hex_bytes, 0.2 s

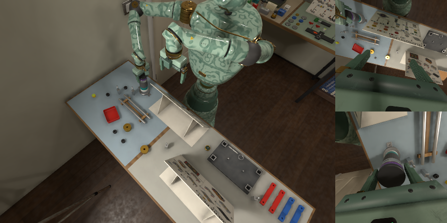R -154 1005 827, 2 100 0, -68 1 -73, 69. L 36 648 561, 0 100 0, 76 0 -65, 110. Base. Camera 1941, 2 87 49, 100 -2 0

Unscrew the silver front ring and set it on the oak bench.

7FE8077FB804801814B1A800800800800800800000800800800
